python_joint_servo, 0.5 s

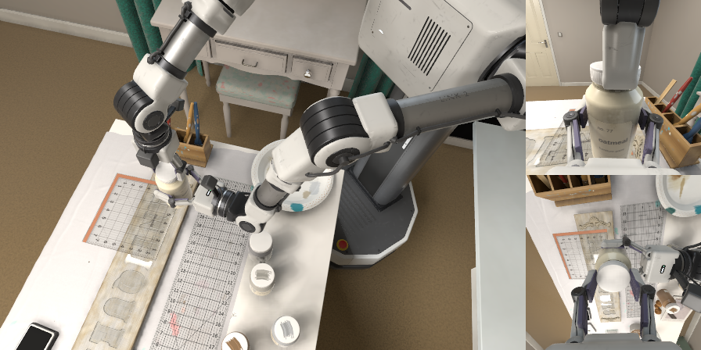R joints 116 -18 60 9 -55 150, 679 -79 245, 0 0 -100, -66 76 0, 52. L joints 91 -19 72 144 -75 12, 688 -91 180, 60 -80 0, -80 -60 0, 66. Torso joints 737. Camera 717 348 961, -26 -38 -89, -86 52 3
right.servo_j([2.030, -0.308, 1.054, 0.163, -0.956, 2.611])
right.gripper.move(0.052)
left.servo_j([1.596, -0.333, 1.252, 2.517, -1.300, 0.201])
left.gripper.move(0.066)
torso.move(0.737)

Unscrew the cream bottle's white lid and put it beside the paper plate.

right.servo_j([2.030, -0.308, 1.057, 0.164, -0.957, 1.592])
right.gripper.move(0.042)
left.servo_j([1.598, -0.327, 1.242, 2.481, -1.294, 0.217])
left.gripper.move(0.056)
